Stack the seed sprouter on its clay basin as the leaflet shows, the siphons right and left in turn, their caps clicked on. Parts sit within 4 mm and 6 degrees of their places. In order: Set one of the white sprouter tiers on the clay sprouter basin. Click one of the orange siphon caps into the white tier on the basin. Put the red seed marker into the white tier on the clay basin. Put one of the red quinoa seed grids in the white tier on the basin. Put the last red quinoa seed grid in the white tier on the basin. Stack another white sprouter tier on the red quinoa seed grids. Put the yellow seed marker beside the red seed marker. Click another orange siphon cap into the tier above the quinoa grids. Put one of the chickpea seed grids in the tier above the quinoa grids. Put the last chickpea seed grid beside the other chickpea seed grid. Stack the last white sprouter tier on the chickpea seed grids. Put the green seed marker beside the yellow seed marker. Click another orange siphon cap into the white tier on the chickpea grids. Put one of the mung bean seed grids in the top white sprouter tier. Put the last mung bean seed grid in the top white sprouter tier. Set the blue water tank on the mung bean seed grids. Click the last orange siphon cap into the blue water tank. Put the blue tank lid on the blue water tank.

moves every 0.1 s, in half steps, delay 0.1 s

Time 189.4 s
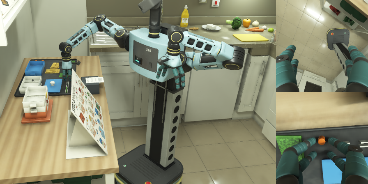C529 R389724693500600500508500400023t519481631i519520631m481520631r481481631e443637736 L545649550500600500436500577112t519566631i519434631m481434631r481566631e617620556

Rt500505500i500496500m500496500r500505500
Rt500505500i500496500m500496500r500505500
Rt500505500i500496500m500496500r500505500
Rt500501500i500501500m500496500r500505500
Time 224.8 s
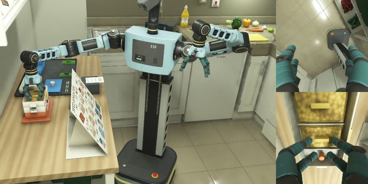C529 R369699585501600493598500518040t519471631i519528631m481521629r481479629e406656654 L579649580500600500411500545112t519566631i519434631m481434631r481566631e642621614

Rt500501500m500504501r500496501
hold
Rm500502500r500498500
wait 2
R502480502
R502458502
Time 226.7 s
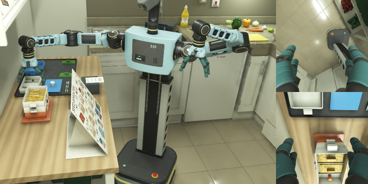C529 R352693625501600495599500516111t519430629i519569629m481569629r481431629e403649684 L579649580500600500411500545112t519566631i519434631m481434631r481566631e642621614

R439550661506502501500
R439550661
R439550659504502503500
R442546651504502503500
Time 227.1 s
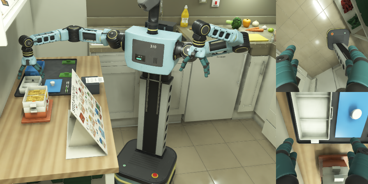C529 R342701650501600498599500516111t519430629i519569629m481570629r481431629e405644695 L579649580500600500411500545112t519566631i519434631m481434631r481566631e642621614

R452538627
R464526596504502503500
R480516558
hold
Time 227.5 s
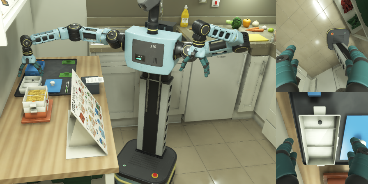C529 R334708671500600498599500515111t519430629i519569629m481570629r481431629e405643697 L579649580500600500411500545112t519566631i519434631m481434631r481566631e642621614

hold
hold
hold
hold
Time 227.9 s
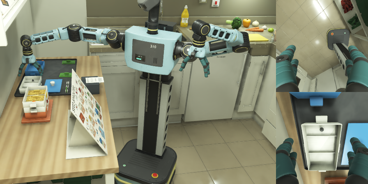C529 R333709674500600500599500514111t519430629i519569629m481570629r481431629e405644697 L579649580500600500411500545112t519566631i519434631m481434631r481566631e642620614

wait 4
R502510498
R502524498
R502536500
R502540500
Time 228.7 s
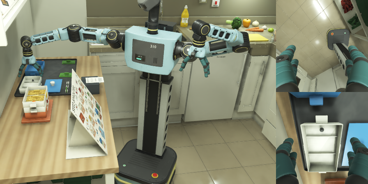C529 R333711674500600500599500514111t519430629i519569629m481570629r481431629e405644696 L579649580500600500411500545112t519566631i519434631m481434631r481566631e642620614

R502540500
R502538500
R502534500
R502530500
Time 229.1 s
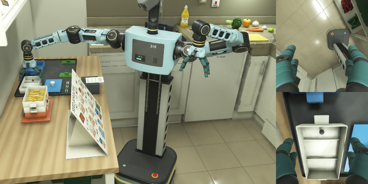C529 R332717674500600500599500514111t519430629i519569629m481570629r481431629e405646695 L579649580500600500411500545112t519566631i519434631m481434631r481566631e642621614

R502520502
R502510502
hold
R504500501t500507502i500495502m500494502r500506502
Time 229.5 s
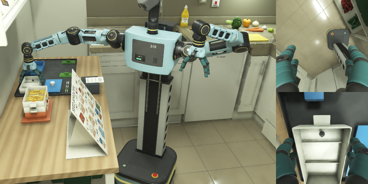C529 R332721674500600500599500514111t519430629i519569629m481570629r481431629e405648694 L579649580500600500411500545112t519566631i519434631m481434631r481566631e642621614

Rt500505502i500499501m500498501r500502501
Rt500507503i500491504m500490504r500510504
Rt500507501i500493501m500493501r500507501
Rt500504500
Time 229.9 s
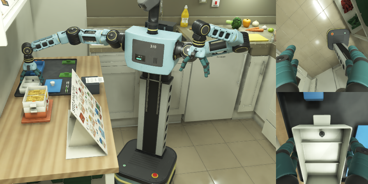C529 R333721674500600500599500514111t519436631i519565631m481565631r481436631e405648694 L579649580500600500411500545112t519566631i519434631m481434631r481566631e642620614

Rt500504501i500493502m500492502r500507502
Rt500511504i500482505m500481505r500518505
Rt500518505i500471506m500471506r500529506
Rt500518504
Ri500473505
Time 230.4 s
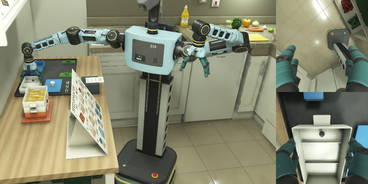C529 R333721674500600500599500514108t519438632i519562632m481562632r481438632e405648694 L579649580500600500411500545112t519566631i519434631m481434631r481566631e642620614

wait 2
R502478502
R502456500
R507424491
R513398478
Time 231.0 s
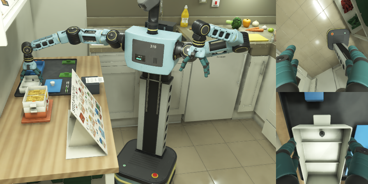C529 R332719674500600500599500514108t519439632i519563632m481562632r481438632e405647695 L579649580500600500411500545112t519566631i519434631m481434631r481566631e642620614

R525374453
R534360428500498500500
R544358405
R552368388
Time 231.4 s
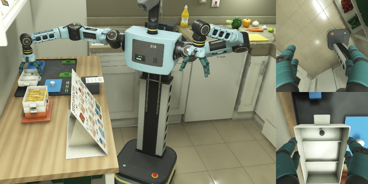C529 R335702668499600500599501515106t519439632i519562632m481562632r481439632e406642698 L579649580500600500411500545112t519566631i519434631m481434631r481566631e642621614

R561398369
R567432352500498498500
R573462339e482538427
R576480331498496500500e482536411
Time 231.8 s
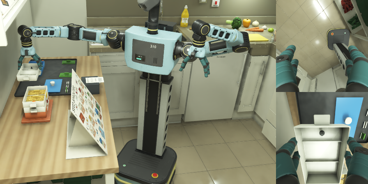C529 R343685649499600500599501515106t519439632i519562632m481562632r481439632e404644693 L579649580500600500411500545112t519566631i519434631m481434631r481566631e642620614

R577488327e488532401
R579492327
R578492331498498500500
R575492339
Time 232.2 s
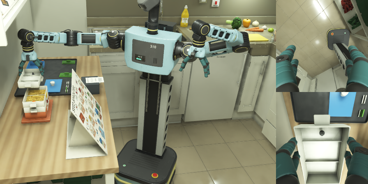C529 R354683623500600500599500517106t519439632i519562632m481562632r481439632e402649679 L579649580500600500411500545112t519566631i519434631m481434631r481566631e642621614

R564492363
R549494398498498500500
R531496440
hold
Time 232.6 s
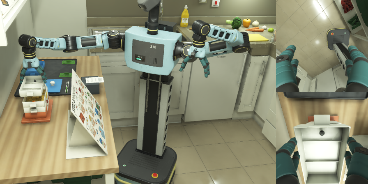C529 R364682600500600501599500517106t519439632i519562632m481562632r481439632e404651662 L579649580500600500411500545112t519566631i519434631m481434631r481566631e642621614

R507498491
hold
R502498500
hold
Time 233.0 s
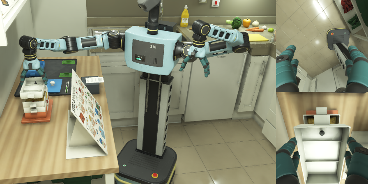C529 R366682597500600500598500518106t519439632i519562632m481562632r481439632e404651659 L579649580500600500411500545112t519566631i519434631m481434631r481566631e642621614

R502498502
R500502514
R496508528502500502500
R495516534
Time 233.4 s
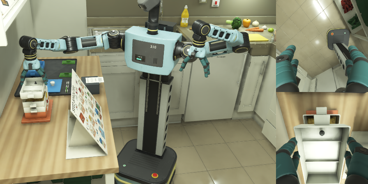C529 R366682597500600500598500518106t519439632i519562632m481562632r481439632e404651659 L579649580500600500411500545112t519566631i519434631m481434631r481566631e642621614

R496522532
R499526522
R500524514
R501516508
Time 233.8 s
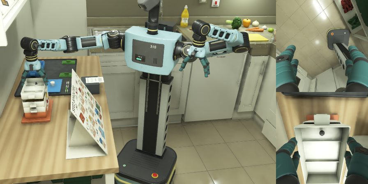C529 R365686601499600501598501518106t519439632i519562632m481562632r481439632e403653664 L579649580500600500411500545112t519566631i519434631m481434631r481566631e642621614

R501508504
R502502502500498500500
hold
hold
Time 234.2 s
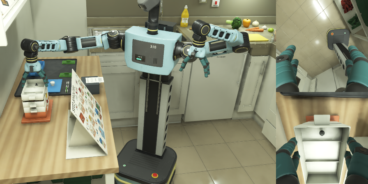C529 R365688602499600501598501518106t519439632i519562632m481562632r481439632e403653665 L579649580500600500411500545112t519566631i519434631m481434631r481566631e642621614

R502498500500500500500
hold
hold
hold
R504504503
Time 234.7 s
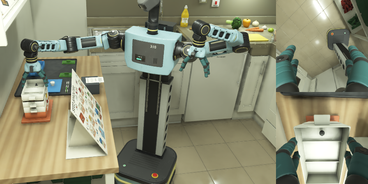C529 R365688602499600501598501518106t519439632i519562632m481562632r481439632e403653665 L579649580500600500411500545112t519566631i519434631m481434631r481566631e642621614

R504512503500502500500t500517503m500472504r500526503
R502516502
R502512502
hold
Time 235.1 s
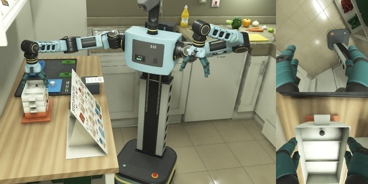C529 R365690602499600501598501518106t519440632i519562632m481562632r481439632e403654665 L579649580500600500411500545112t519566631i519434631m481434631r481566631e642621614

R502502502
R502500502
R502500502
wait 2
Rt500508502i500487503m500486503r500513503
Rt500501500i500501500m500501500r500501500
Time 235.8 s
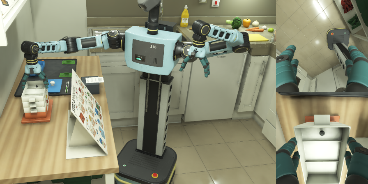C529 R365691602499600501598500518108t519439632i519563632m481563632r481438632e403654665 L579649580500600500411500545112t519566631i519434631m481434631r481566631e642621614

Rt500498500i500502500m500502500r500498500
Rt500496500i500504499m500504499r500496499
Rt500494498i500505498m500505498r500494498
Rt500494498i500505498m500505498r500494498
Ri500503498m500503498
Rt500498499
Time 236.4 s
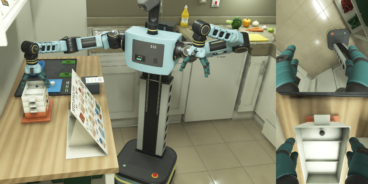C529 R365691602499600501598501518111t519432630i519569630m481569630r481432630e403654665 L579649580500600500411500545112t519566631i519434631m481434631r481566631e642621614

hold
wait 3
R502480502
R501462504500502500500
R503440523500510500500
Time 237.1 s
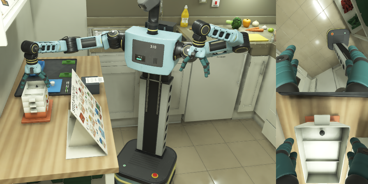C529 R365690602499600501598501518111t519431629i519569629m481569629r481431630e403654665 L579649580500600500411500545112t519566631i519434631m481434631r481566631e642621614

R502432545500526500500t500505502i500496502m500496502r500508501
R501446579500560500500t500512502i500490502m500490502r500514501
R499468607498594500500i500490502r500511501
R500488633498618500500t500512500i500486501m500486501r500513500
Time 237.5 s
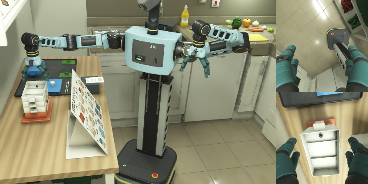C529 R365681609499600501600501500108t519439631i519563631m481563631r481440631e403651669 L579649580500600500411500545112t519566631i519434631m481434631r481566631e642621614

R500498647498630500500t500511500i500488500m500487500r500512500
R501508652500630498500t500511500i500489500m500488500r500512500
R501520650500626498500t500512500i500489500m500489500r500512500
R503552640500620498500t500511500i500489500m500488500r500512500
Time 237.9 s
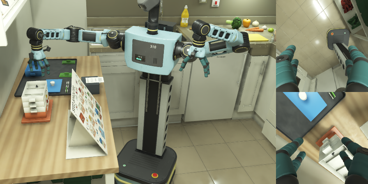C529 R365681631499600500579501438080t519453631i519550631m481549631r481453631e404645691 L579649580500600500411500545112t519566631i519434631m481434631r481566631e642621614

R502584632498612498500t500511500i500489500m500488500r500512500e555420601
R502610617498600498500t500512500i500489500m500488500r500512500e548444575
R501620605498588498500t500511500i500489500m500488500r500511500
R502606585498568500500t500505500i500489500m500490500r500505500
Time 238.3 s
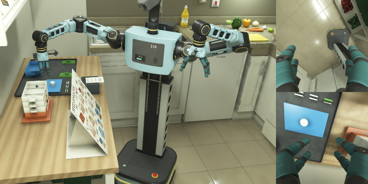C529 R364694650499600500531500405053t519467631i519537631m481535631r481467631e411632708 L579649580500600500411500545112t519566631i519434631m481434631r481566631e642620614

R503582563500550500500t500504500i500495500m500495500r500504500
R503548539500530500500i500495500m500497500
Rt500505499i500494499m500494499r500507499
Rt500501500i500497500m500498500r500501500
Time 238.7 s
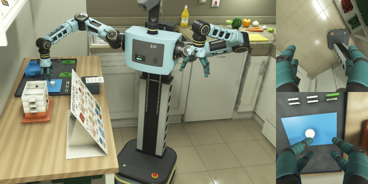C529 R364706659500600500505500400040t519473631i519529632m481528631r481472631e415629712 L579649580500600500411500545112t519566631i519434631m481434631r481566631e642621614

hold
Ri500501500
Rt500499500m500501500
B499501501
B494507506
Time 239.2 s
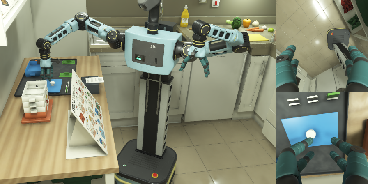C529 R364707660500600500503500400037t519473631i519527631m481527631r481473631e415629713 L579649580500600500411500545112t519566631i519434631m481434631r481566631e642621614

B483518514
B472529522
B466535527
B466535527
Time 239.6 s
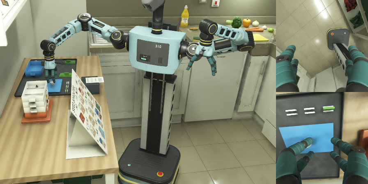C529 R375708656500600500508500400038t519473631i519527631m481527631r481473631e422629712 L593649586500600500409500541112t519566631i519434631m481434631r481566631e653621621

B472529523
B483518514
hold
hold
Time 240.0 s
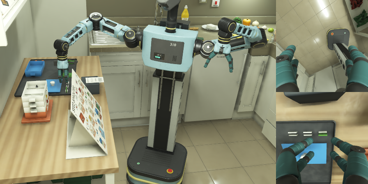C529 R392706654499600500514500401038t519473631i519527631m481527631r481473631e435629711 L614649597499600500407499536112t519566631i519434631m481434631r481566631e671621635

hold
hold
hold
R507494504
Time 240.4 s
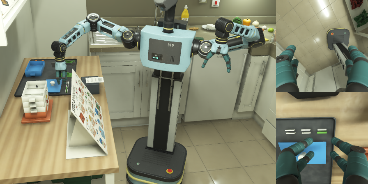C529 R389707653500600500514500401038t519473631i519527631m481527631r481473631e435629711 L611649595500600500407500536112t519566631i519434631m481434631r481566631e671621635

hold
hold
R498512500
R500522500
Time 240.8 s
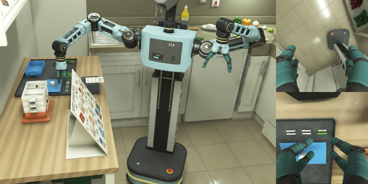C529 R390707653500600500514500401038t519473631i519527631m481527631r481473631e435629711 L611649595500600500407500536112t519566631i519434631m481434631r481566631e671621635

R502532500
R502534499
hold
R500514500
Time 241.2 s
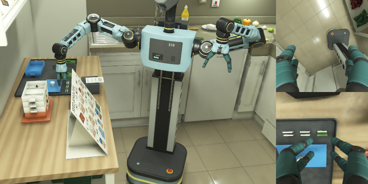C529 R390712653500600500514500401038t519473631i519527631m481527631r481473631e434630710 L612649595500600500407500536112t519566631i519434631m481434631r481566631e671621635

hold
hold
hold
R504512501
R504524501500498500500
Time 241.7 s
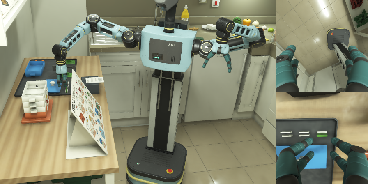C529 R390713653500600500514500401038t519473631i519527631m481527631r481473631e434631709 L611649595500600500407500536112t519566631i519434631m481434631r481566631e671621635

R504534499
R504536501
R504534501
R504530501
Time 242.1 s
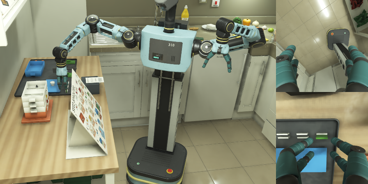C529 R390717653500600500514500401038t519473631i519527631m481527631r481473631e433632708 L611649595500600500407500536112t519566631i519434631m481434631r481566631e671621635

R502520500
hold
hold
Rt500505500i500495500m500495500r500505500
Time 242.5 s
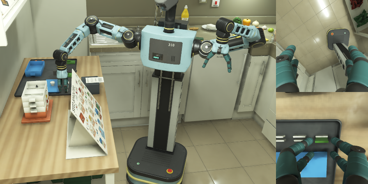C529 R390721653500600500514500401038t519473631i519527631m481527631r481473631e432633707 L611649595500600500407500536112t519566631i519434631m481434631r481566631e671621635

hold
Rt500505500i500495500m500495500r500505500
Rt500505500i500495500m500495500r500505500
Rt500502499i500497499m500497499r500503499
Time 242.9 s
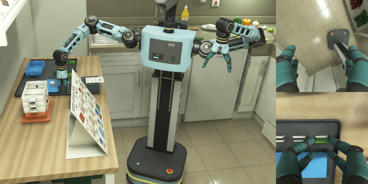C529 R390722653500600500514500401029t519478631i519523631m481523631r481477631e432633707 L611649595500600500407500536112t519566631i519434631m481434631r481566631e671621635

Rt500505498i500492498m500493498r500507498
Rt500506498i500489497m500491497r500508497
Ri500490497m500493498
Rt500507499i500489497m500495499r500505499
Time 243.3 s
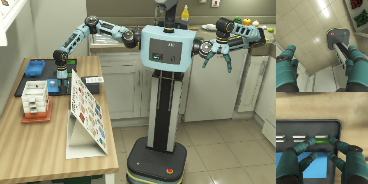C529 R390722653500600500514500401026t519479631i519521631m481516630r481484629e432633707 L611649595500600500407500536112t519566631i519434631m481434631r481566631e671621635

hold
Rt500507498
hold
hold
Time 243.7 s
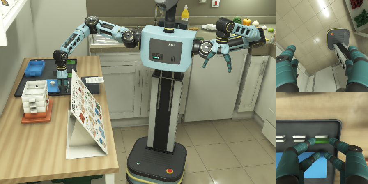C529 R390722653500600500514500401025t519480631i519521631m481511629r481488628e432633707 L611649595500600500407500536112t519566631i519434631m481434631r481566631e671621635

R501478502
R500456498
R498426483
R495402462500500502500
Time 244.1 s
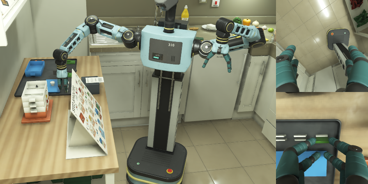C529 R390719653500600500515500401025t519480631i519521631m481511628r481489628e433632707 L611649595500600500407500536112t519566631i519434631m481434631r481566631e671621635

R490382432499498504500
R486370408501498506500
R481364392500498508500
R479366384500500508500
